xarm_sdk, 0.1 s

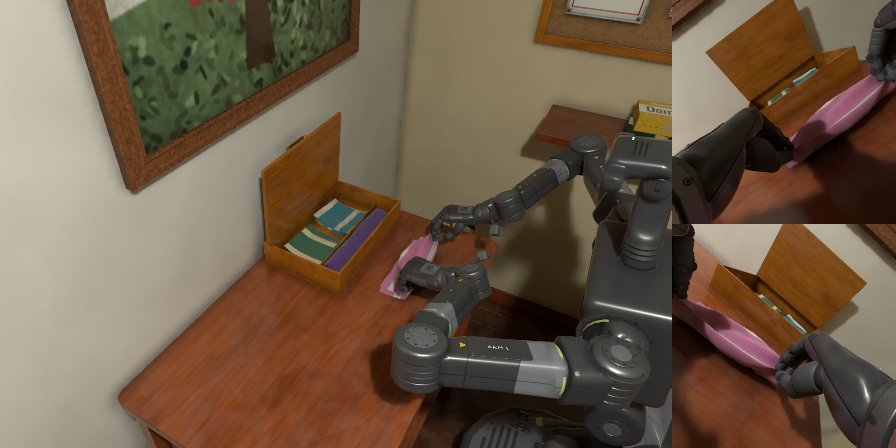R 491 -225 55, 36 9 -93, 92 14 37, 0, tips 17 44 122, 22 57 125, 4 53 124, -13 51 122, -28 53 109. L 494 -15 55, 35 -19 -92, -91 16 -38, 0, tips 15 -39 125, 22 -50 126, 4 -50 126, -12 -47 122, -28 -49 110. Camera 237 894 982, 37 -69 -62, -88 -47 0
right.set_servo_cartesian([490.9, -225.1, 54.7, 158.2, -1.9, 99.7])
right.set_gripper_position(0)
right.move_thumb(16.6, 44.1, 121.8)
right.move_index(21.7, 56.9, 124.7)
right.move_middle(4.1, 53.4, 124.1)
right.move_ring(-12.6, 51.5, 121.9)
right.move_little(-28.1, 53.3, 109.5)
left.set_servo_cartesian([494.3, -15.3, 54.8, -157.6, -6.4, -102.9])
left.set_gripper_position(0)
left.move_thumb(14.6, -39.3, 124.9)
left.move_index(21.8, -50.3, 125.7)
left.move_middle(3.9, -50.0, 125.5)
left.move_ring(-12.4, -47.0, 121.7)
left.move_little(-27.9, -48.5, 109.7)

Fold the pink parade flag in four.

right.set_servo_cartesian([490.7, -225.1, 54.2, 157.9, -1.7, 99.7])
right.move_thumb(17.6, 55.6, 116.9)
right.move_index(20.8, 47.5, 121.0)
right.move_middle(4.5, 51.0, 123.4)
right.move_ring(-12.6, 51.4, 122.0)
right.move_little(-28.0, 53.3, 109.5)
left.set_servo_cartesian([494.2, -15.4, 54.7, -157.7, -6.4, -102.9])
left.move_thumb(17.6, -62.8, 115.8)
left.move_index(19.7, -37.4, 120.7)
left.move_middle(4.9, -43.3, 122.8)
left.move_ring(-12.4, -47.2, 121.7)
left.move_little(-27.8, -48.5, 109.7)
